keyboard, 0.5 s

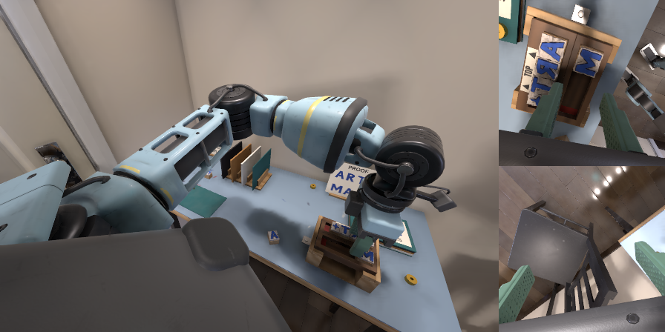R 323 129 -107, 0 100 0, -54 0 84, 110. L 224 339 216, 0 100 1, -40 1 -92, 41. Base. Head 57 35. Camera 454, 0 57 82, 100 0 0

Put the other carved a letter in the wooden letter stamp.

L> a92 f10 w42 q18
